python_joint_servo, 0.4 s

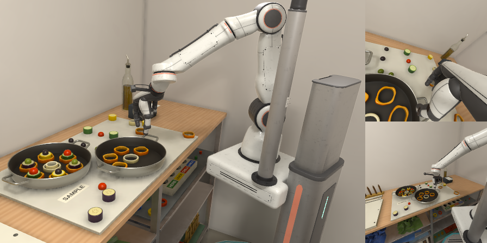R joints -49 3 125 -63 52 84, 463 293 100, 0 1 -100, 96 -26 0, 41, tips 21 24 177, 22 109 178, 9 62 105, -14 57 94, -30 55 85. Torso joints 530. Base. Camera -501 1053 599, 65 -68 -35, -70 -71 8
arm.servo_j([-0.847, 0.048, 2.182, -1.100, 0.915, 1.464])
arm.gripper.move(0.041)
arm.move_thumb(0.021, 0.024, 0.177)
arm.move_index(0.022, 0.109, 0.178)
arm.move_middle(0.009, 0.062, 0.105)
arm.move_ring(-0.014, 0.057, 0.094)
arm.move_little(-0.030, 0.055, 0.085)
torso.move(0.530)
base.move(0.000, 0.000, 0.000)

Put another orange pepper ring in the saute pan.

arm.servo_j([-0.695, 0.174, 2.045, -1.111, 1.025, 1.505])
arm.move_index(0.022, 0.110, 0.178)
arm.move_middle(0.009, 0.062, 0.106)
arm.move_ring(-0.015, 0.057, 0.093)
arm.move_little(-0.030, 0.055, 0.084)
